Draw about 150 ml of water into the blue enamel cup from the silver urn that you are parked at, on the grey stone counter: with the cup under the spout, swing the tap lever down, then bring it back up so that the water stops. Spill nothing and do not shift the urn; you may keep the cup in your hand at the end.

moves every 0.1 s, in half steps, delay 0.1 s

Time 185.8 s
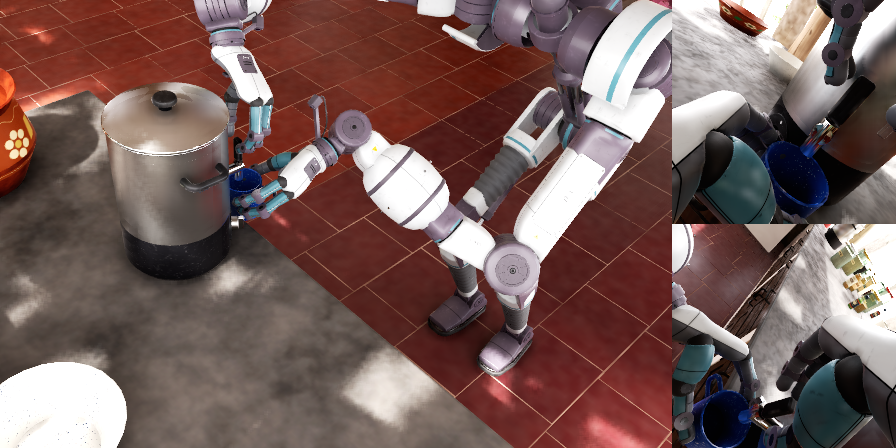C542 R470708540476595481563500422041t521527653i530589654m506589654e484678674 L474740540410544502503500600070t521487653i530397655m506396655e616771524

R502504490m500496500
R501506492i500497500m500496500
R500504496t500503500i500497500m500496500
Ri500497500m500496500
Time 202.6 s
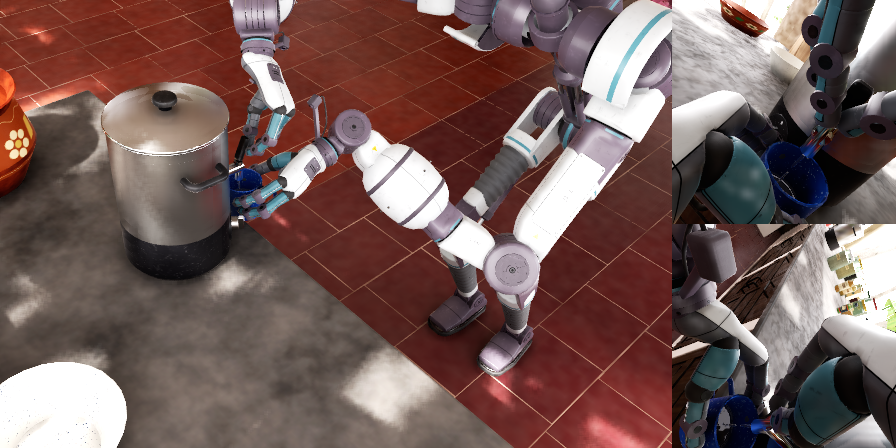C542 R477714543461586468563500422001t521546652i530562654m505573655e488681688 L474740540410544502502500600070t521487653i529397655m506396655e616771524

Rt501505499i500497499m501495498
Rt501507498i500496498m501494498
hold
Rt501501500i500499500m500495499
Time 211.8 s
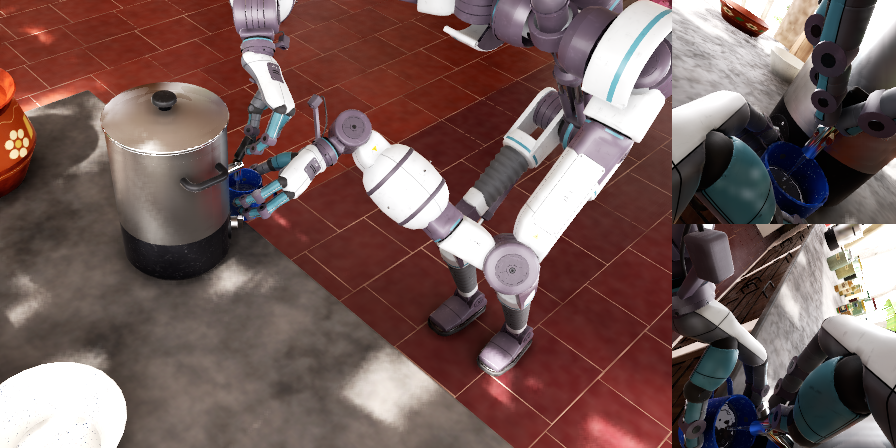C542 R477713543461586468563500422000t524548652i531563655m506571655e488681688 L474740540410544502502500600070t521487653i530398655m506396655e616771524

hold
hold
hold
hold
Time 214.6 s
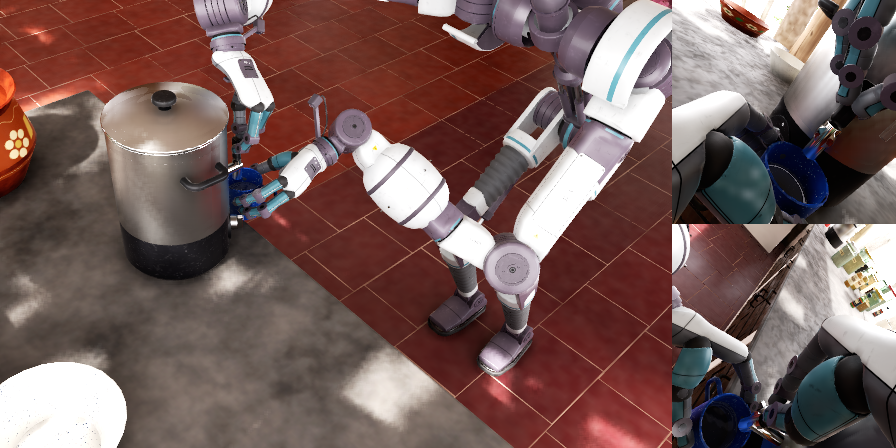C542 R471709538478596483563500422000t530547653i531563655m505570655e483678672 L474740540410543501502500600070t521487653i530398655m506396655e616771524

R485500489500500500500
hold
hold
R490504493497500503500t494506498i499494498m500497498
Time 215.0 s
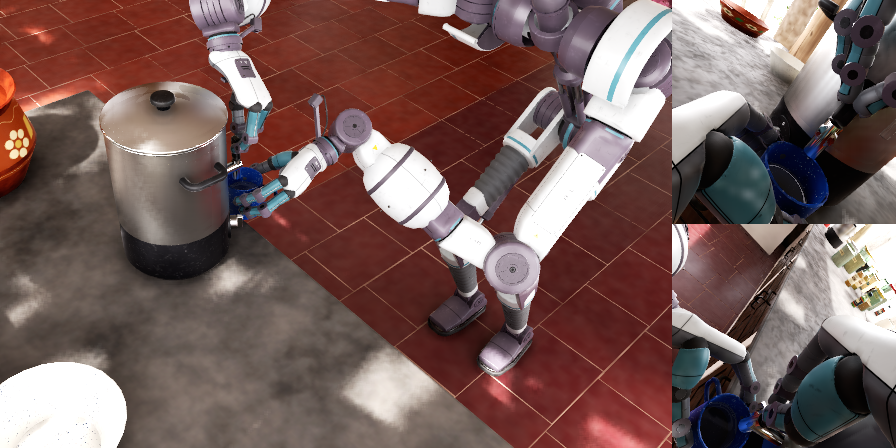C542 R471709538480597484563500422000t531547653i531563655m506569655e483678670 L474740541410543501502500600070t521487653i530398655m506396655e616771524

R493504497496500505500t498502499i500498499m500499499
R496502498496500505500t500499500i500501500m500501500
R496500498496500505500
R498500499t499499500i500501500m500501500
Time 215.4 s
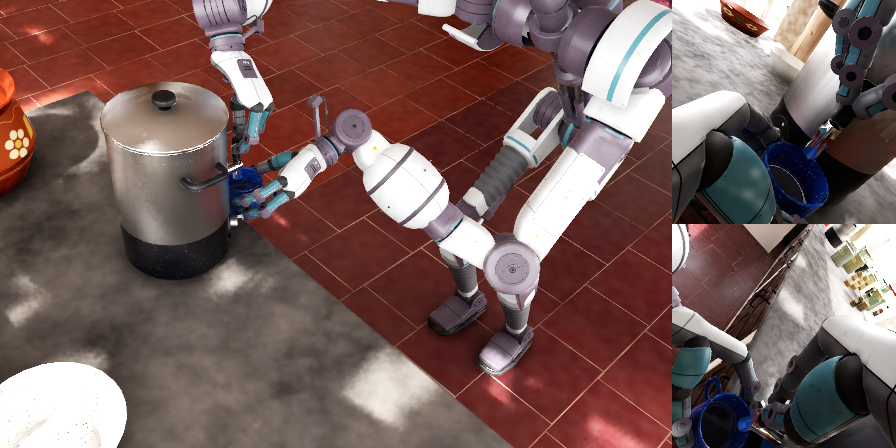C542 R471709538478596482563500422000t532547653i531564655m506570655e483678672 L474740540410544502502500600070t521487653i530398655m506396655e616771524

Rt499498500i500501500m500501500
R496500498t499496500i500503500m500503500
Rt495491500i500508499m500506499
Rt491485501i500518500m500508500
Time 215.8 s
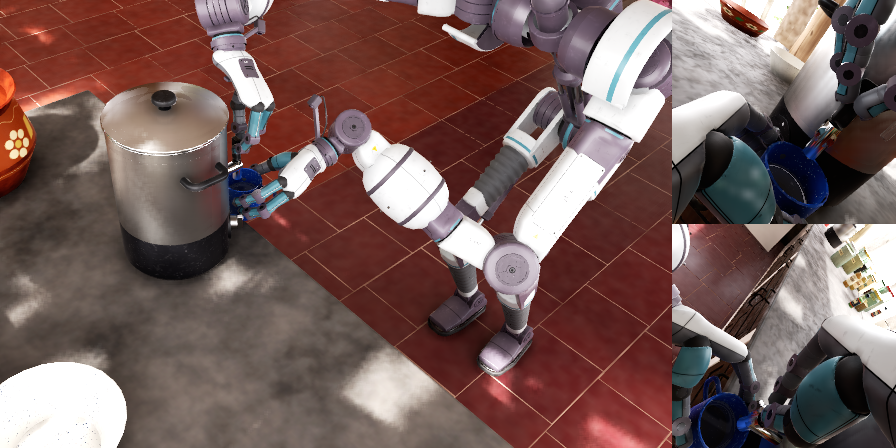C542 R471709538476595481563500422003t532546652i531565655m506572655e483678673 L474740540410544502502500600070t521487653i530398655m506396655e616771524

R496498498t488481501i500522499m500510500
R498486499t488481500i498516500m500510500
R502470501t496489500i498509500m500510500
R505450502t501493500i499507501m500510500 L504498502
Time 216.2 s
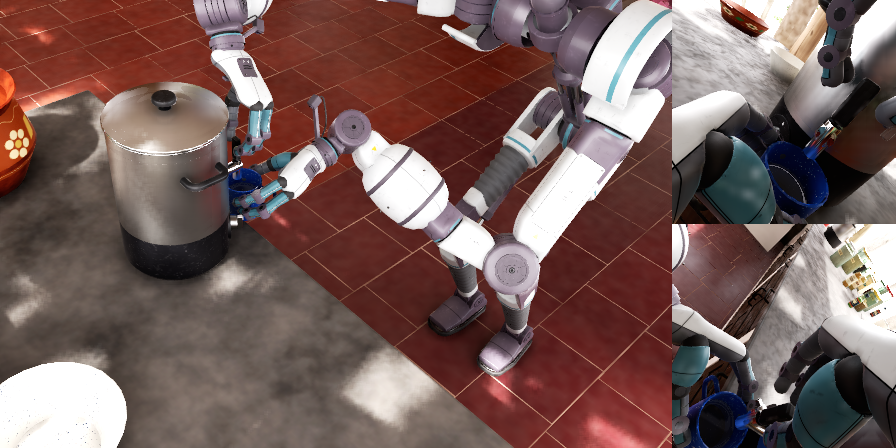C542 R470707538476595481563500422043t519523653i530588654m506585655e483677673 L474741540410544502502500600070t521487653i530398655m506396655e616771524

R508438506t502494500i500508501m500511500 L507498505
R518430514t501494500i500508500m500509500 L510498507e502500495
R529430524t501497500m500506500 L511498509
R536440531 L515498511
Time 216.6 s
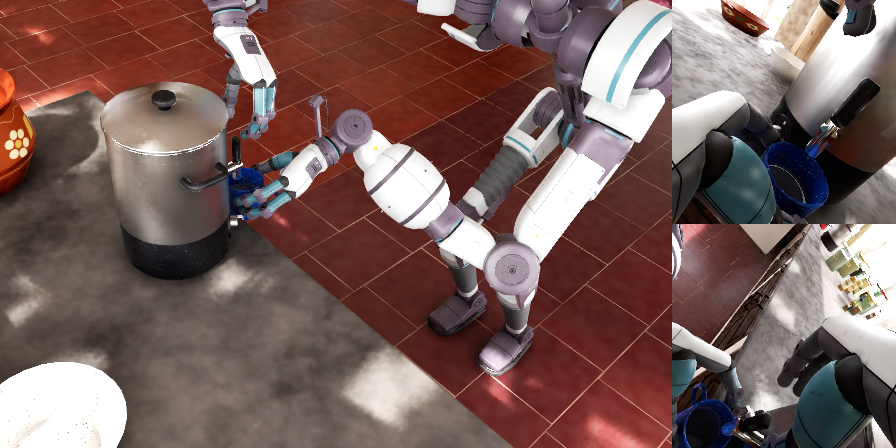C542 R473693540476595481563500422061t521516653i530598655m506598655e484672674 L475740541410544502502500600070t521487653i530398655m506396655e616771524

R540454533t500501500e508476527 L516498514
R534472528t500501500 L514498513
R525482522500500500500 L512498512
R515494511 L509500509
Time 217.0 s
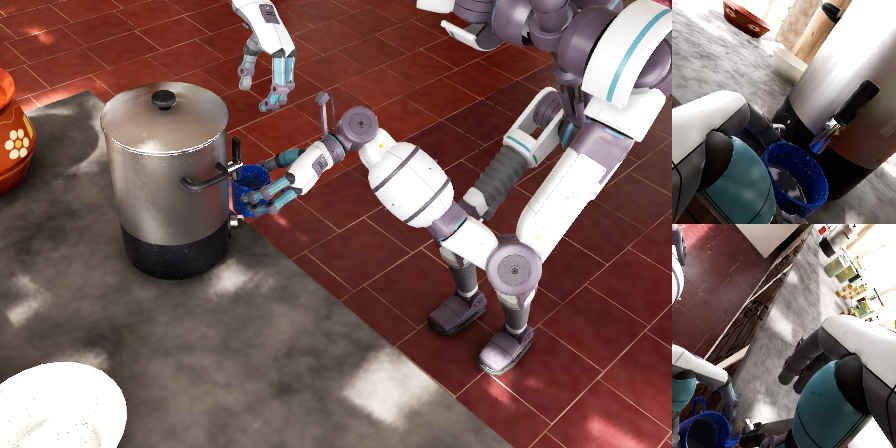C542 R480685546476595481562500422063t521516653i530599654m506599655e485669678 L478740544410543501502500600070t521487653i530398655m506396655e618772525

R503498503 L507498505
hold
L502500501
hold
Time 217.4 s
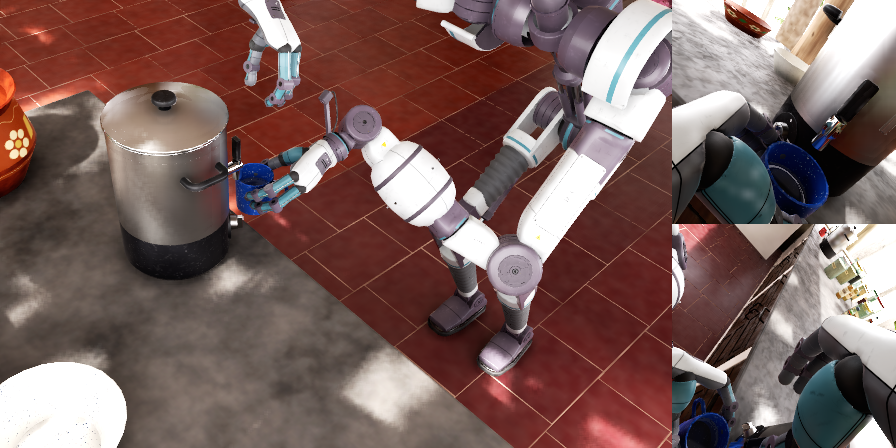C542 R482684547476595481563500422062t521516653i530599654m506599655e485669679 L479740545410544502502500600070t521487653i530398655m506396655e619773526

hold
hold
hold
hold
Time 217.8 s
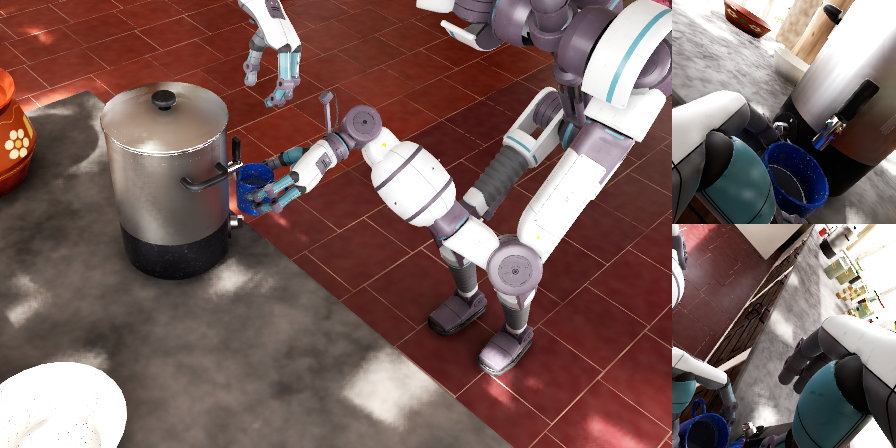C542 R482684547476595481563500422062t521516653i530599654m506599655e485669679 L479740545410544502502500600070t521487653i530398655m506396655e619773526

hold
hold
hold
hold
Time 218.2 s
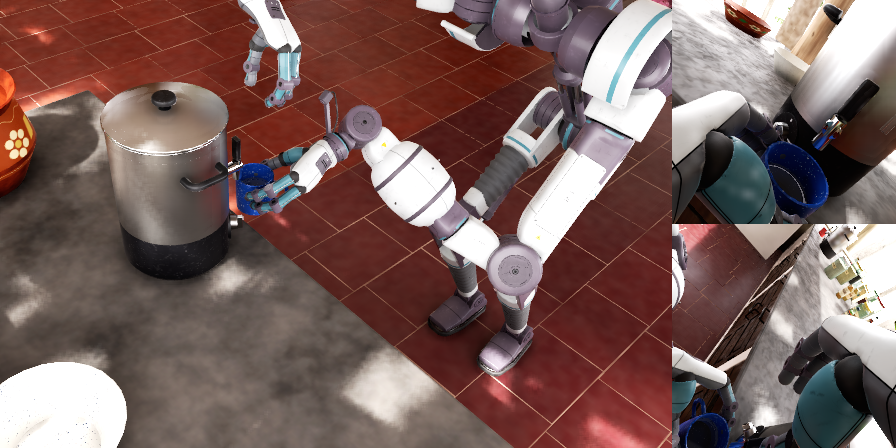C542 R482684547476595481563500422062t521516653i530599654m506599655e485669679 L479740545410544502502500600070t521487653i530398655m506396655e619773526

hold
hold
hold
hold
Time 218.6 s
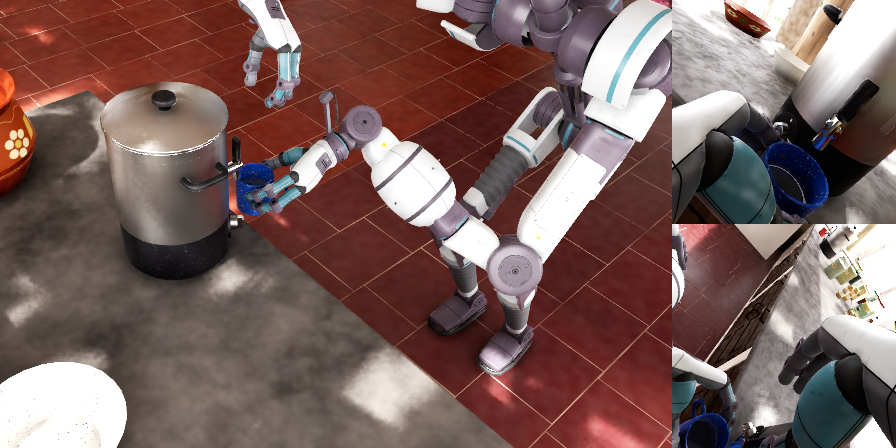C542 R482684547476595481563500422062t521516653i530599654m506599655e485669679 L479740545410544502502500600070t521487653i530398655m506396655e619773526

hold
hold
hold
hold
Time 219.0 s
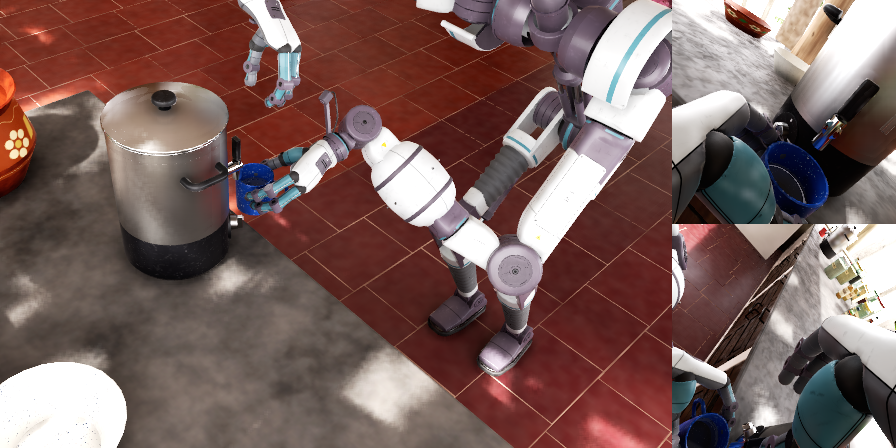C542 R482684547476595481563500422062t521516653i530599654m506599655e485669679 L479740545410544502502500600070t521487653i530398655m506396655e619773526

done
